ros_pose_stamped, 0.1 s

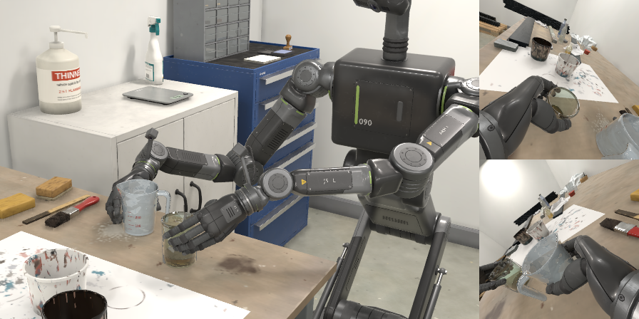R 603 -415 55, 50 79 -34, 84 -54 0, 80, tips 13 -1 124, 21 99 126, 4 89 125, -12 91 122, -28 95 107. L 674 -240 81, 13 -84 -53, -99 -16 0, 67, tips 15 -10 125, 20 -93 128, 3 -90 125, -12 -90 121, -28 -92 108. Camera 1639 447 658, -82 -46 -33, -50 86 3
right_pose: {position: {x: 0.6025, y: -0.4152, z: 0.0547}, orientation: {x: -0.719, y: -0.393, z: -0.502, w: 0.277}}
right_gripper: {position: 0.0802}
right_thumb: {thumb_x: 0.0125, thumb_y: -0.0010, thumb_z: 0.1244}
right_index: {index_x: 0.0205, index_y: 0.0993, index_z: 0.1262}
right_middle: {middle_x: 0.0037, middle_y: 0.0891, middle_z: 0.1253}
right_ring: {ring_x: -0.0124, ring_y: 0.0906, ring_z: 0.1216}
right_little: {little_x: -0.0276, little_y: 0.0947, little_z: 0.1069}
left_pose: {position: {x: 0.6736, y: -0.2397, z: 0.0813}, orientation: {x: 0.665, y: -0.568, z: 0.368, w: 0.316}}
left_gripper: {position: 0.0669}
left_thumb: {thumb_x: 0.0151, thumb_y: -0.0096, thumb_z: 0.1249}
left_index: {index_x: 0.0200, index_y: -0.0926, index_z: 0.1275}
left_middle: {middle_x: 0.0034, middle_y: -0.0903, middle_z: 0.1252}
left_ring: {ring_x: -0.0124, ring_y: -0.0904, ring_z: 0.1215}
left_little: {little_x: -0.0275, little_y: -0.0916, little_z: 0.1084}

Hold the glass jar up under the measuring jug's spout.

right_pose: {position: {x: 0.5987, y: -0.4113, z: 0.0817}, orientation: {x: -0.719, y: -0.393, z: -0.502, w: 0.276}}
right_gripper: {position: 0.0657}
right_thumb: {thumb_x: 0.0184, thumb_y: 0.0495, thumb_z: 0.1155}
right_index: {index_x: 0.0206, index_y: 0.0808, index_z: 0.1287}
right_middle: {middle_x: 0.0041, middle_y: 0.0772, middle_z: 0.1234}
right_ring: {ring_x: -0.0124, ring_y: 0.0926, ring_z: 0.1216}
right_little: {little_x: -0.0277, little_y: 0.0938, little_z: 0.1069}
left_pose: {position: {x: 0.6696, y: -0.2379, z: 0.1025}, orientation: {x: 0.661, y: -0.574, z: 0.364, w: 0.319}}
left_gripper: {position: 0.0512}
left_thumb: {thumb_x: 0.0181, thumb_y: -0.0525, thumb_z: 0.1129}
left_index: {index_x: 0.0200, index_y: -0.0766, index_z: 0.1285}
left_middle: {middle_x: 0.0040, middle_y: -0.0701, middle_z: 0.1224}
left_ring: {ring_x: -0.0124, ring_y: -0.0882, ring_z: 0.1215}
left_little: {little_x: -0.0274, little_y: -0.0897, little_z: 0.1089}
